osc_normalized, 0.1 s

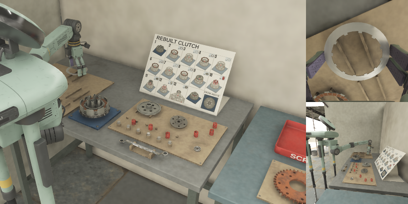R 741 429 39, 0 1 -100, -27 -96 -1, 112. Base. Camera -301 -855 856, 68 50 -53, 61 -79 3

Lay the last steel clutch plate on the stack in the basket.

[-0.069, -0.118, 0.031, -0.001, -0.003, -0.007, -0.82, 0.000, 0.000, 0.000]
